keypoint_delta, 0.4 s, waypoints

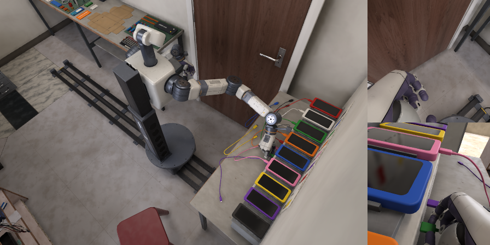R 381 1284 568, 32 88 -35, -72 -1 -69, 1, tips 15 37 105, 18 62 109, 6 45 63, -10 43 56, -22 42 51. L -95 1315 1269, -7 74 -67, -77 -46 -44, 14, tips 17 -26 106, 17 -67 108, 7 -43 74, -10 -40 66, -21 -39 60. Base. Camera 2104, -9 84 54, 99 10 0

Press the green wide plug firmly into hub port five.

R497500499497500496504500502t505511494i504482488m500499504r500497503l500498503 L501500499497498499504502503t500501501i500500500m500500500r500500500l501500499 B500500500
